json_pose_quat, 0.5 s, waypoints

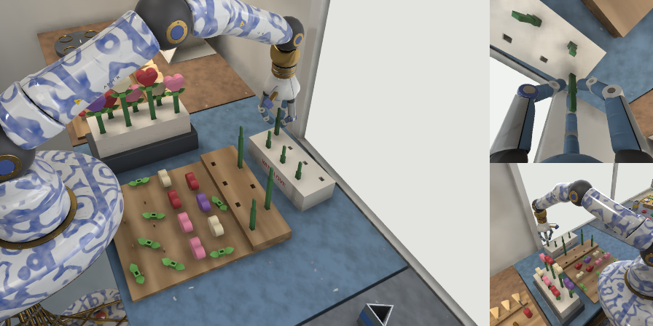R 682 56 115, 3 1 -100, -4 100 1, 21, tips 0 -18 146, 16 9 146, -16 10 147. Base. Camera 131 -592 792, 40 58 -71, 84 -54 4
{"arm": {"position": [0.682, 0.056, 0.115], "rotation": [0.014, -0.018, 1.000, 0.006], "gripper": 0.021, "thumb": [0.000, -0.018, 0.146], "index": [0.016, 0.009, 0.146], "middle": [-0.016, 0.010, 0.147]}, "base": [0.000, 0.000, 0.000]}

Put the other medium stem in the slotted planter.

{"arm": {"position": [0.672, 0.047, 0.172], "gripper": 0.025, "thumb": [0.000, -0.021, 0.147], "index": [0.018, 0.010, 0.147], "middle": [-0.017, 0.010, 0.146]}}
